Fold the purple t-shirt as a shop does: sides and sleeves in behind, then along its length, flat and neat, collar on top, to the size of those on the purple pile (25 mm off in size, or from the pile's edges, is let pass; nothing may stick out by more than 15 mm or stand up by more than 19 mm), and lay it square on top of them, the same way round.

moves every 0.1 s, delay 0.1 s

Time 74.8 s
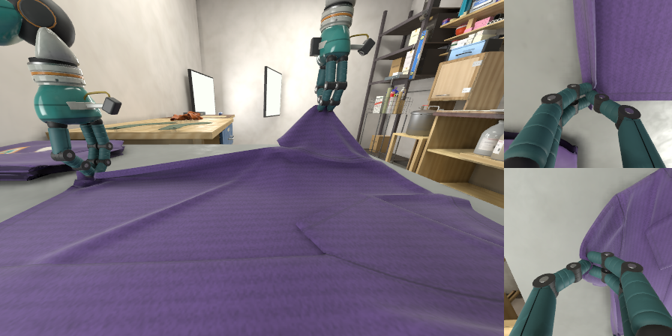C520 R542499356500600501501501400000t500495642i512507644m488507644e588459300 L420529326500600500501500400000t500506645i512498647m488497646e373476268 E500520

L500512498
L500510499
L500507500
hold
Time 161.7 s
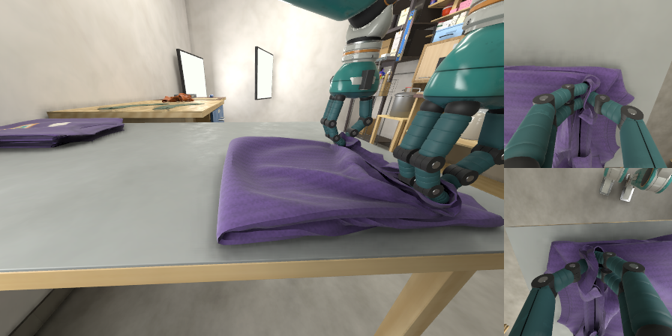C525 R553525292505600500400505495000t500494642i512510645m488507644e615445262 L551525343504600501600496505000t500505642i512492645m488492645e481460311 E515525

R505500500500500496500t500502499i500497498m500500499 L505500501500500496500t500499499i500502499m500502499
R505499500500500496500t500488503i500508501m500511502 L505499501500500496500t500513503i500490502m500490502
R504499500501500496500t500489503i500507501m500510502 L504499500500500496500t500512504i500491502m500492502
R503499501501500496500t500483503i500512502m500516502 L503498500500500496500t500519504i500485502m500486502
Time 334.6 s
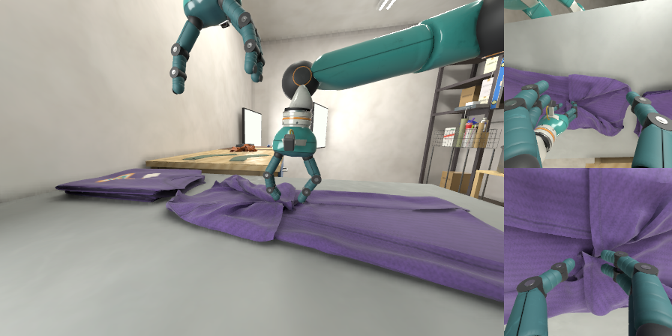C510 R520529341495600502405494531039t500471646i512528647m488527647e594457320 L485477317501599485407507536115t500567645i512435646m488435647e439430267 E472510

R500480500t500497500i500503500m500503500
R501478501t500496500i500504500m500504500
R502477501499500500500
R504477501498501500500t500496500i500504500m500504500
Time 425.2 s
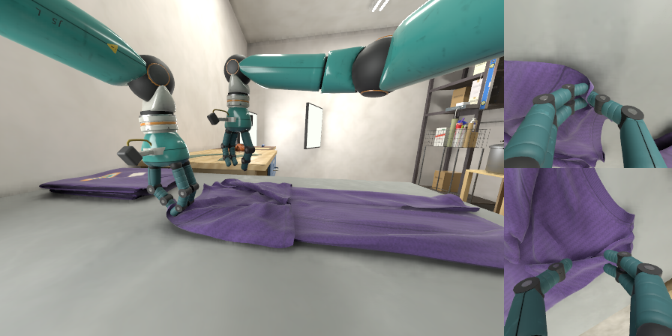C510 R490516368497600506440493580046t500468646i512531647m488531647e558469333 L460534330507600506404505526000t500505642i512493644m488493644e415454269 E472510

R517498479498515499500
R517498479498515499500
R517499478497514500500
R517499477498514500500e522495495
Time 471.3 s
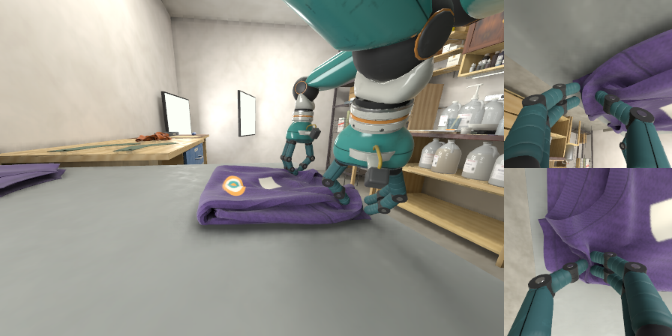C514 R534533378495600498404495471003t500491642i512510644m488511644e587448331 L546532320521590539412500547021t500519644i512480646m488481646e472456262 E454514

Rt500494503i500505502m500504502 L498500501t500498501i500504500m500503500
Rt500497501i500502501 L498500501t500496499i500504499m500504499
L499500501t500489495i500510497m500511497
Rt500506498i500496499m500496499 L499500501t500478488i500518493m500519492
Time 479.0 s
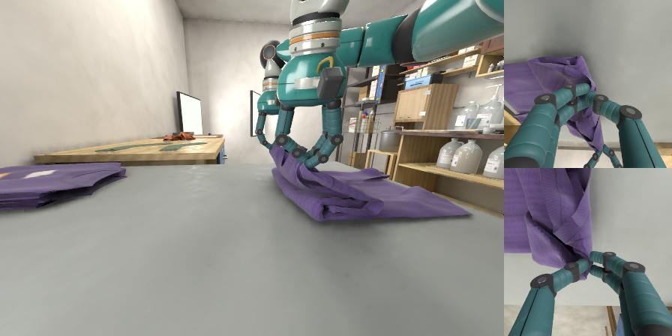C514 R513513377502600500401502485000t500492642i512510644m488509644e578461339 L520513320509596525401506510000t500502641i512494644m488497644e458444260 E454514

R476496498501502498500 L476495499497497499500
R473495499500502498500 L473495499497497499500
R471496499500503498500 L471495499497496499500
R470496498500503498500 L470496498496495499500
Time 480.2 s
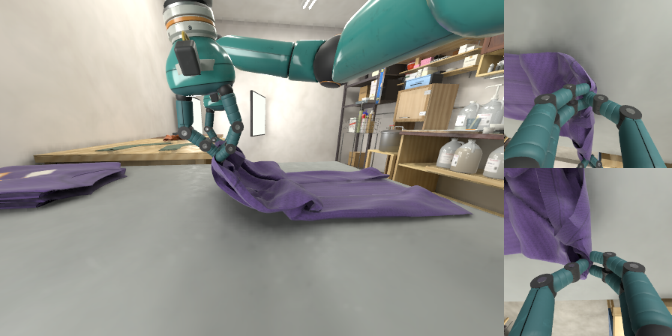C514 R475510375506600503400506497000t500492642i512510644m488508644e540469348 L482510317513598515401514493000t500502641i512494644m488497644e426444252 E454514

R470503498502502501500 L468503498498498498500
R470504497502502501500 L468504498498498498500
R470504497502503501500 L469504498498497498500
R471505498502503501500 L470504498499497499500
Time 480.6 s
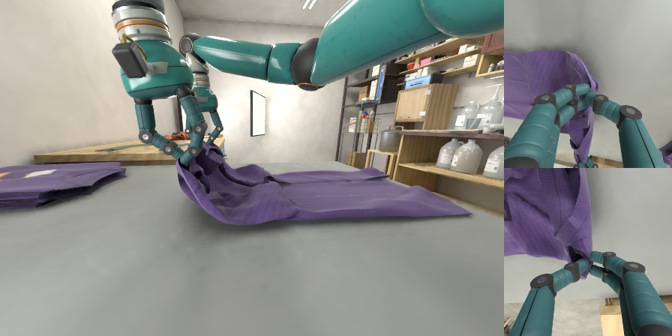C514 R463512374505600505400505500000t500492642i512510644m488508644e528470347 L468512316515598513402517489000t500502641i512494644m488497644e417446248 E454514

R471507498502502502500 L470506498499497499500
R472509498503502502500 L469508497499497499500
R472511498503502502500 L469510497499497498500
R472511498503502502500 L470512498499497498500
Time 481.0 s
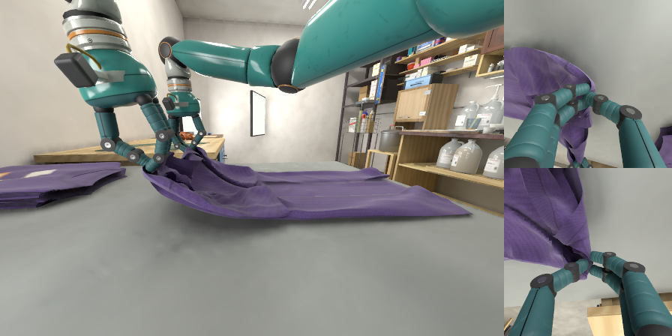C514 R452515373503600508400503503000t500492642i512510644m488508644e520471345 L457514315516598512403518485000t500502641i512494644m488498644e411448244 E454514

R473513498503503502500 L471514498499496499500
R474515498503503502500 L472515498499497499500
R476515498503502502500 L474515498499497499500
R478514498503502502500 L476516498
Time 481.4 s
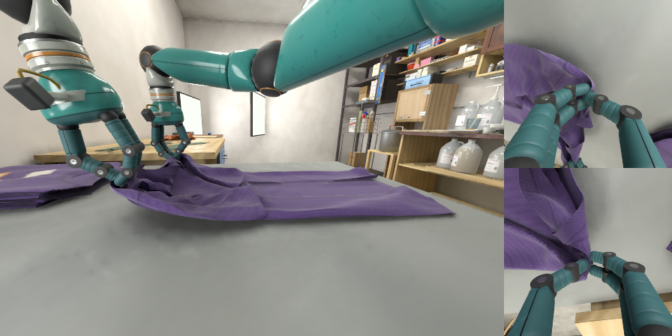C514 R439522372501599512400500508000t500492642i512510644m488508644e508474341 L443521314519598511404521480000t500502641i512494644m488498644e404454239 E454514

R482514498503502502500 L479515498499498500500
R484514498503502502500 L482514499499498500500
R487513499502502501500 L486513499
R489511499502502501500 L488512499499499500500
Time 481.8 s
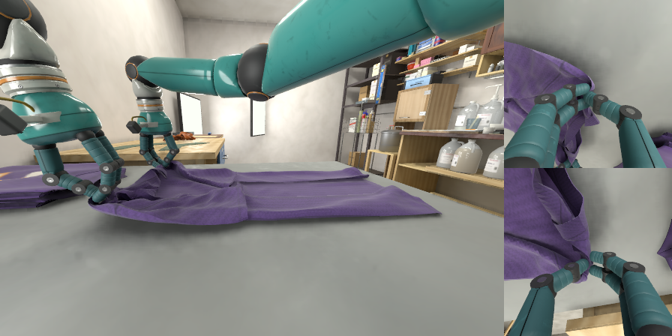C514 R432527372500599516401498511000t500492642i512510644m488508644e502477337 L435527313518598511405520477000t500502641i512494644m488498644e401458237 E454514

R491509499 L490509499
R493508499501501501500 L493507499500499500500
R496505500 L495505500
R497503499 L497504500
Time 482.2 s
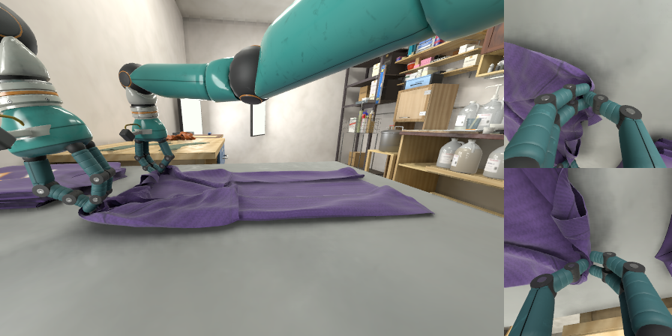C514 R429530371499598517401496512000t500492642i512510644m488508644e500478336 L432530313518598510405521476000t500502641i512494644m488498644e401460237 E454514

R499501500501500500500
hold
hold
hold
hold
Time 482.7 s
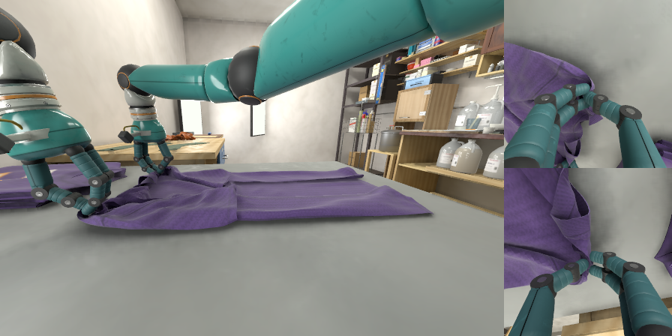C514 R429531371499598518401496512000t500492642i512510644m488508644e500479336 L432531313518598511405520476000t500502641i512494644m488498644e400460236 E454514

E502500
E519499
E545496
E569493
E575492
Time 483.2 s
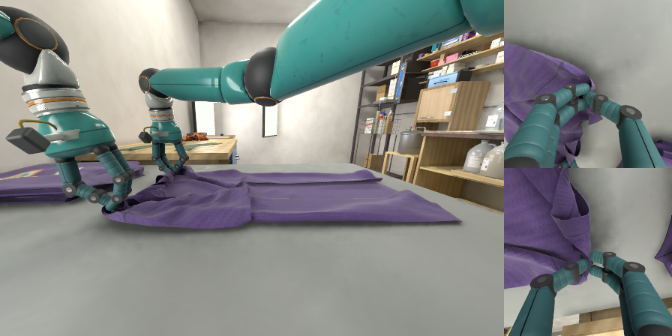C514 R444531378500598518403496522000t500492642i512510644m488508644e511479335 L441531320519598509403520486000t500502641i512494644m488498644e402460247 E460513

E558494
hold
hold
hold
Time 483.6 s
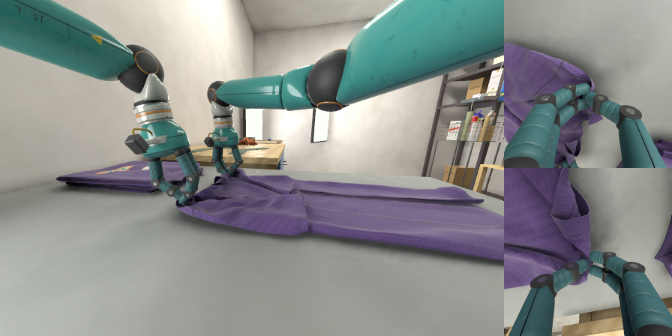C512 R482532387505598518411496545000t500492642i512510644m488508644e536479329 L465532331521598504403520509000t500502641i512494644m488498644e410461269 E474512

hold
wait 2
R499502500 L498501500
R498503501t500521488i500482492m500484492 L496502500t500482489i500516492m500514492
R497502501t500507497i500493498m500495498 L495502500t500497498i500504498m500501498
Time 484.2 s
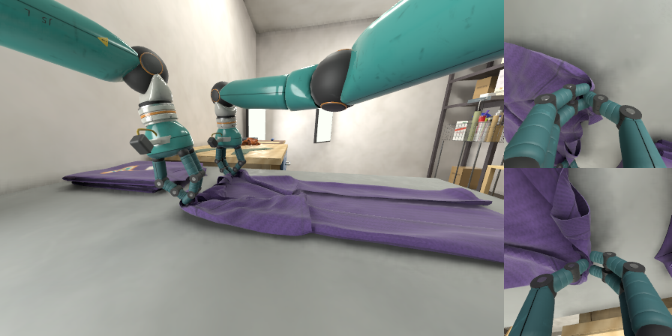C512 R482532387505598517411496545000t500492642i512510644m488508644e536480329 L465532331521598504403520510000t500502641i512494644m488498644e409461269 E474512

R497500501t500493502i500505501m500506501 L496501500t500509503i500494501m500491502
R497500502t500488503i500510502m500511502 L497501500t500518504i500487502m500483503
R497500502t500488503m500510502 L498500501t500515505i500490502m500488503
R497500501t500489502i500510501m500510502 L498500501t500515503i500488502m500487502
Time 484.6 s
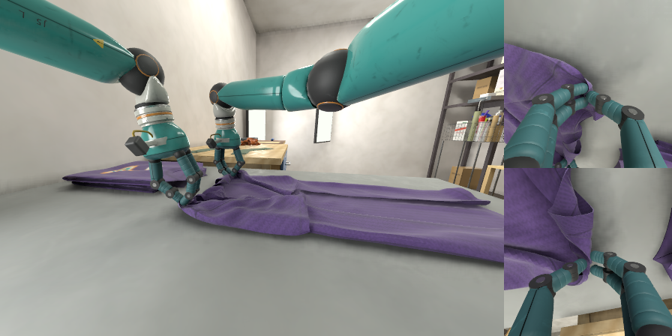C512 R481532388505598517411496545013t500485644i512515646m488515645e534479328 L463532331521598504403520510009t500513644i512487646m488487646e409461269 E474512

R498500501t500495501i500505501m500505501 L498500500t500506501i500495501m500495501
R498500501t500495500i500505500m500506500 L497500500t500506500i500493500m500493500
R498500502 L497500500t500502500i500497500m500497500
R497500502t500495500i500505500m500505500 L497500500t500505500i500494500m500494500
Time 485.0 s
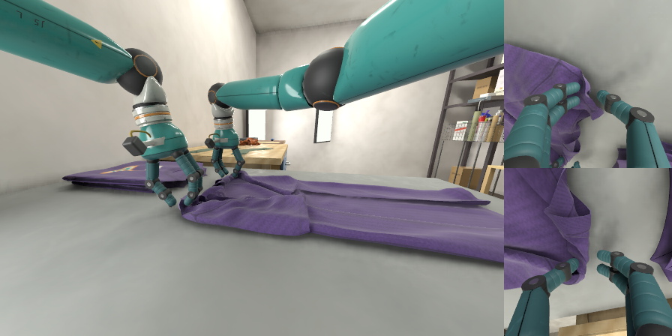C512 R480532388505598517411496545027t500478646i512522647m488521647e533479328 L462532331521598504403520510026t500522646i512479647m488480647e408461269 E474512

R497500501i500503500 L497500500t500503500i500497500m500496500
R497500501t500495500i500505500m500505500 L497500500t500506500i500494500m500494500
R498499501 L497500501t500503500i500497500m500497500
R499497501t500495500i500505500m500505500 L499498501t500507500i500493500m500493500
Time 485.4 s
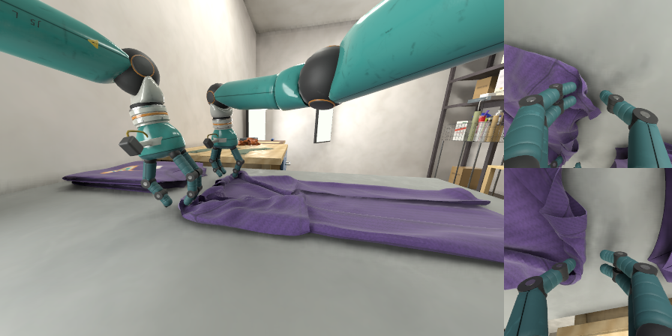C512 R479532389505598517411496545037t500473646i512526647m488526647e531479328 L461532331521598504403520510036t500527646i512474647m488474647e408461268 E474512

R500495501 L501495500
R501492500 L502491500
R502488500 L502487500
R503483500 L503483499i500499500
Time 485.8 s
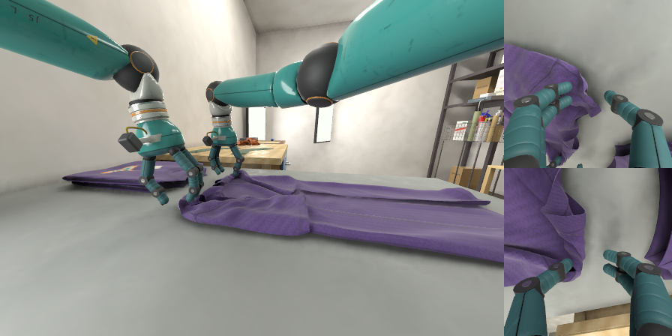C512 R479530389505598518411496545046t500468646i512531647m488531647e531477328 L461530331521598504403520510049t500534646i512468647m488468647e408460268 E474512

R504481499 L503481499
R505482497499502500500e507489502 L501482499500501501500
R507485495498505501500e509489503 L500483499500502502500
R511486491498508501500e517495503 L498484498501504503500
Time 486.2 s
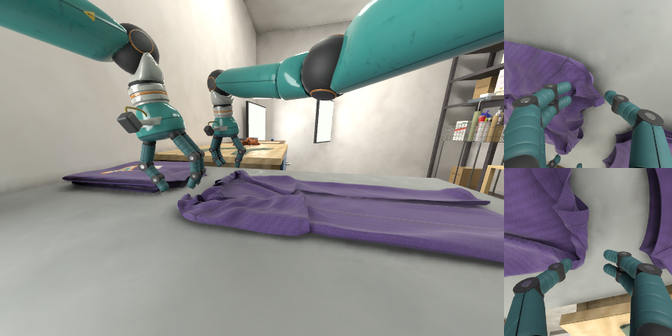C512 R481522388505598517412496547046t500468646i512531647m488531647e534473329 L462522331520598504402520510049t500534646i512467647m488467647e408455268 E474512

R516487485498510501500e523499506 L497485498502505503500
R519489478497511501500 L495485497502505504500
R520490473497512501500 L493485497502505504500
R520492471497512501500 L491486497503505504500
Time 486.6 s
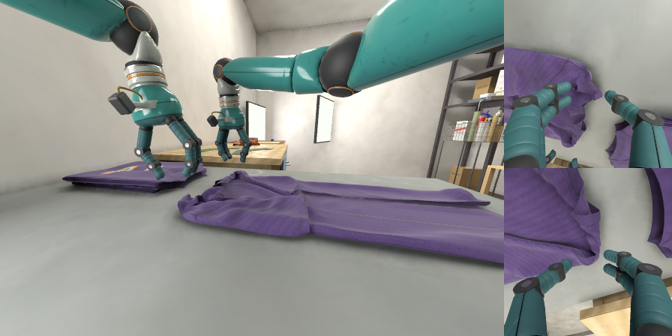C512 R486518382505599514419496558046t500468646i512531647m488531647e543473330 L460517330516599505403515517049t500534646i512467647m488467647e408452267 E474512

R517494470497512502500 L490488496502505504500
R514496470497513502500e525498501 L489490496502504503500
R510498472497513501500e520493500 L491492497502503502500
R507499473497513501500e518490499 L493495498501503502500
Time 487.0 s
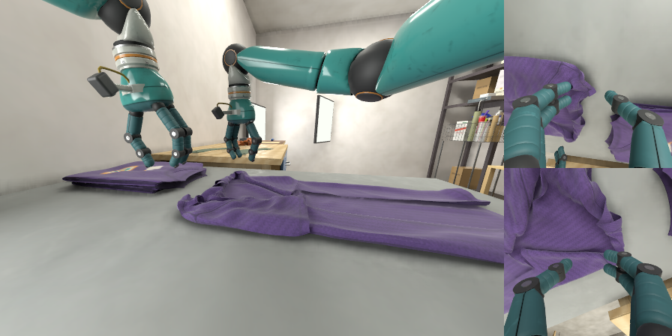C512 R494515369505599509431497572046t500468646i512531647m488531647e556474331 L456511328511599507403509524049t500534646i512467647m488467647e405448264 E474512

R506500473498514501500e516491499 L495497499
R506500473498515501500e516495498
R506501473498515501500
R506500473499514501500
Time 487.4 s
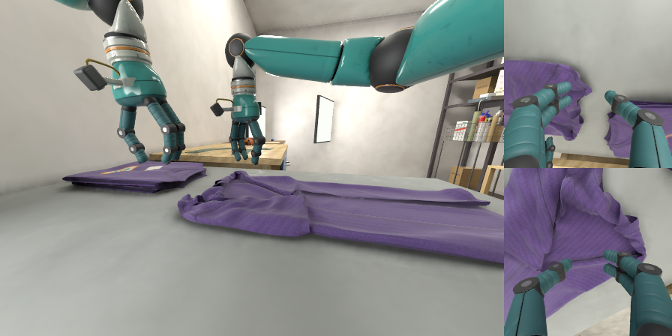C512 R497515357505600506447498585046t500468646i512531647m488531647e563471331 L454510328510599508404507526049t500534646i512467647m488467647e404447263 E474512

R506501473499514501500
R505500473499515502500
R505501472499515502500
R505502473499514501500
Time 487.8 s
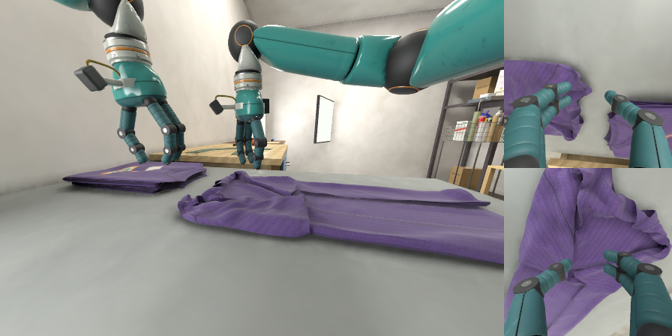C512 R499515346504600504466497594046t500468646i512531647m488531647e569472330 L454510328510599508404507526049t500534646i512467647m488467647e404447263 E474512

R505501473499514501500
R505502472499515501500
R505502472498515501500
R504502473498514501500e506498499
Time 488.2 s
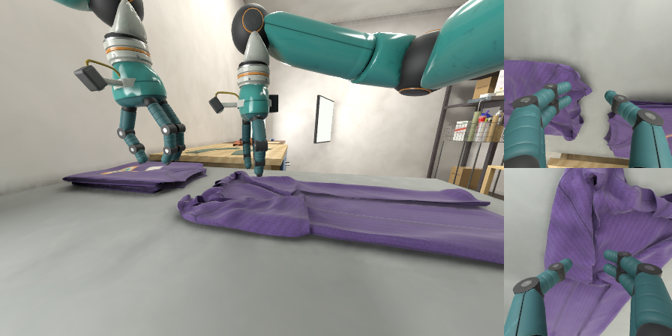C512 R501516334503600503487497599046t500468646i512531647m488531647e573473329 L454510328510599508404507526049t500534646i512467647m488467647e404447263 E474512

R504502474499513501500
R504502475499512501500
R503502478499511501500
R502503481499510501500
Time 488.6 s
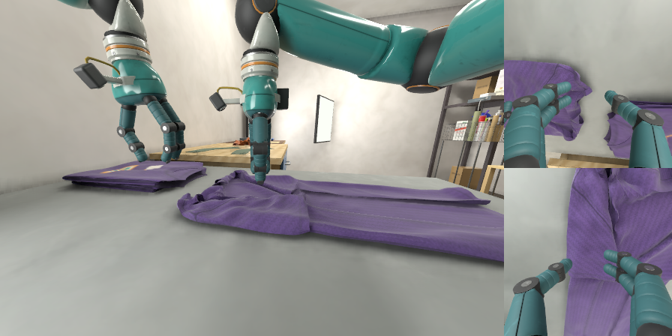C512 R503516323501600501507499600046t500468646i512531647m488531647e576472328 L454509328510599508404507526049t500534646i512467647m488467647e404447263 E474512

R502502485499508501500
R502502488499506500500
R502502490500505500500
R501501493500503500500
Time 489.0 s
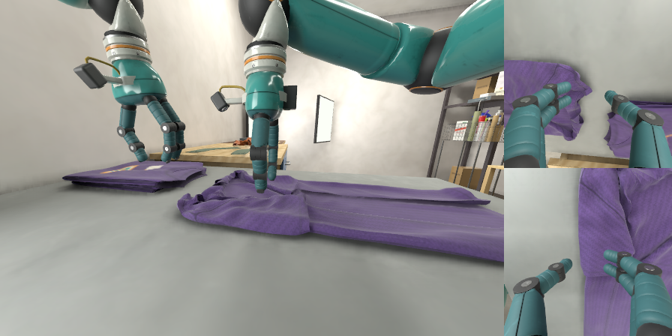C512 R504517315500600500520500598046t500468646i512531647m488531647e576472328 L454509328510599508404507526049t500534646i512467647m488467647e404447263 E474512

R500500496500502500500
hold
hold
hold
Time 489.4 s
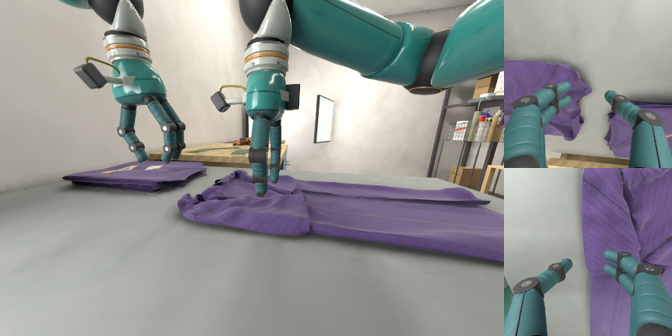C512 R504517314500600500523499597046t500468646i512531647m488531647e576472328 L454509328510599508404507526049t500534646i512467647m488467647e404447263 E474512

R500502499t500502500i500498500m500498500
R499504499501500500500t500507498i500495499m500495499
R498508498502500500500t500503500i500498500m500498500
R498511497503500500500t500500501
R498513496503500499500t500498500
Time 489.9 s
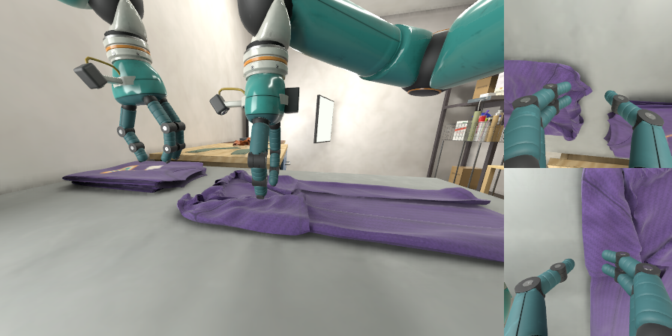C512 R504519313500600502523498597039t500472645i512528646m488528646e576473328 L454509328510599508404507526049t500534646i512467647m488467647e404447263 E474512

R498514497504500499500t500498500
R498515498504500499500t500499500
R498516498504500499500
R499516499
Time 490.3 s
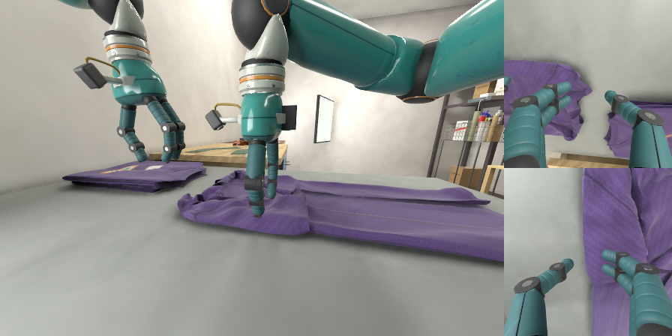C512 R503525312502600507523493597042t500470645i512529647m488529647e573477329 L454509328510599508404507526049t500534646i512467647m488467647e404447263 E474512

R500516499502500500500
R500515499501500500500
R500514499
R500511500
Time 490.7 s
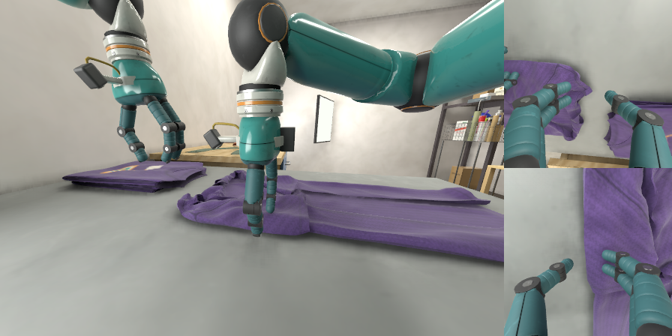C512 R503532312502599510523490597042t500470646i512529647m488529647e572480329 L454509328510599508404507526049t500534646i512467647m488467647e404447263 E474512

R500507501t500501500i500499500
R500503501501500500500t500505499i500496499m500497499
R501501501t500504500i500497500m500497500
R501500502501500500500t500506498i500496499m500496499
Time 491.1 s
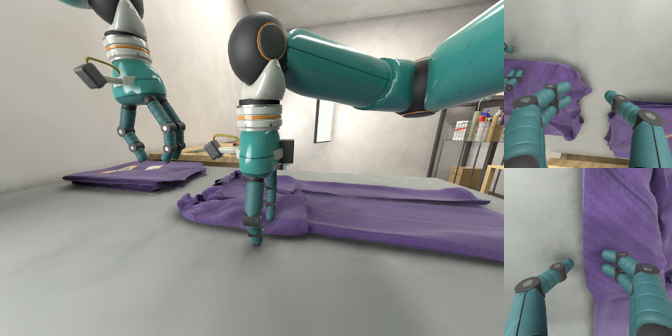C512 R503535312503599511523489597038t500472645i512527646m488528646e572482328 L454509328510599508404507526049t500534646i512467647m488467647e404447263 E474512

R501501502501500500500t500512497i500490498m500490498
R500501502t500501500i500499500m500499500
R500500502501500499500t500507499i500494499m500495499
R500500502502500499500t500497502i500501501m500500501
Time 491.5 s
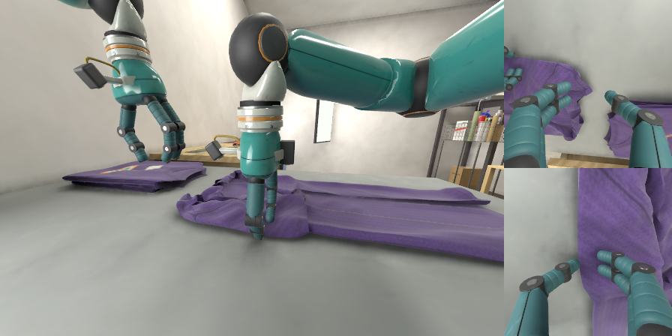C512 R503535313503599512523488597026t500479644i512521646m488522645e572482328 L454509328510599508404507526049t500534646i512467647m488467647e404447263 E474512

R500500502t500504500i500497500m500497500
R501500502501500500500t500499501i500500501m500500501
R501500502501500500500t500506499i500496500m500497500
R501500502501500500500t500516494i500488496m500488497
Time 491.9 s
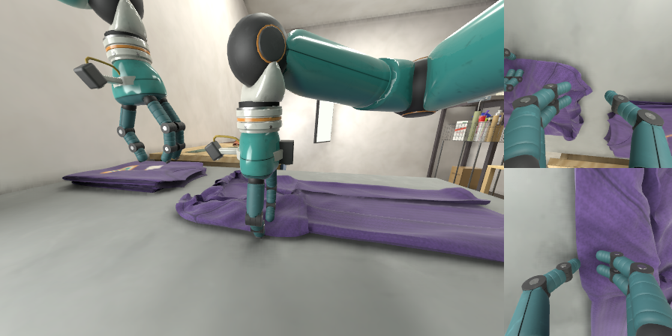C512 R503535314504599514523486596022t500481645i512520646m488520645e572482328 L454509328510599508404507526049t500534646i512467647m488467647e404447263 E474512

R500500502501500500500t500526487i500479492m500480492
R500500502501500500500t500526486i500478491m500478491
R500500502501500499500t500516492i500485494m500485494
R501500502502500499500t500507498i500489496m500492498
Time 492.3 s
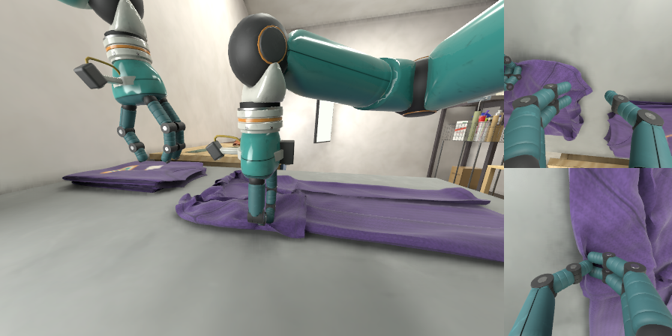C512 R503535315504599515523484596000t500500636i512507642m488506641e572482328 L454509328510599508404507526049t500534646i512467647m488467647e404447263 E474512

R500500502t500506498i500493498m500492498
R500500502501500500500t500512494i500489496m500487495
R500500503502500500500t500489509i500506506m500505505
R501500502t500490509i500505506m500504505
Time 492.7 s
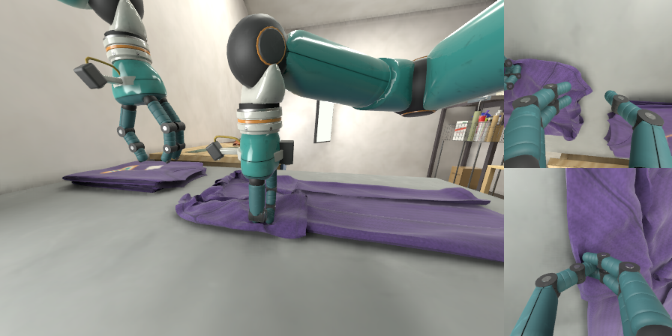C512 R504535316504598518522482596000t500503637i512501642m488503642e572482328 L454509328510599508404507526049t500534646i512467647m488467647e404447263 E474512

Rt500492507i500503504m500502503
Rt500495505i500499502m500498501
Rt500497504i500498501m500496501
R500498500t500498504
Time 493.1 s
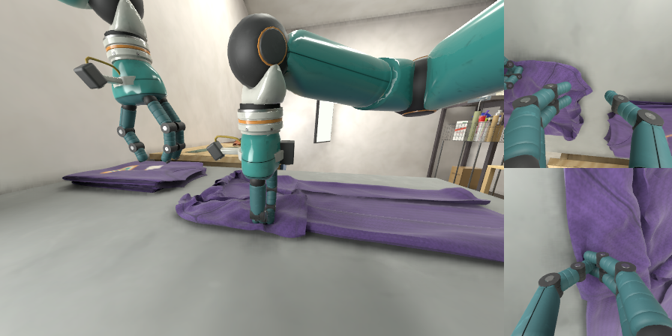C512 R504535316504598519522481596000t500501642i512502646m488505646e572482328 L454509328510599508404507526049t500534646i512467647m488467647e404447263 E474512

R500495500i500498500m500495500
R500492501499499500500t500507496i500488494m500488494
R500489501499498500500t500519487i500479488m500478487
R500488501499497500500t500527479i500473482m500471482
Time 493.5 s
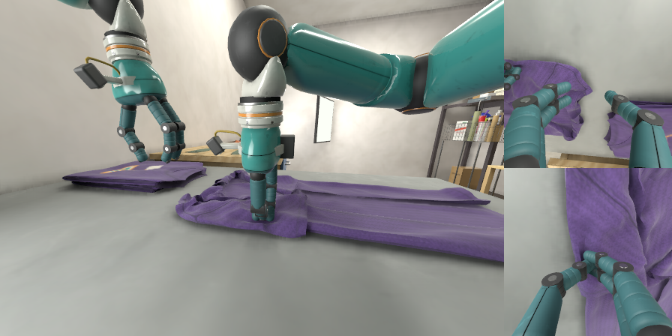C512 R504533316504598518521481596000t500503643i512501647m488504647e572481329 L454509328510599508404507526049t500534646i512467647m488467647e404447263 E474512

R500488502499496500500i500474483m500473483
R499489505498495500500t500525481i500476484m500475484
R499490506498495500500t500520484i500481488m500481488
R499492507498495501500t500485506i500513505m500511505
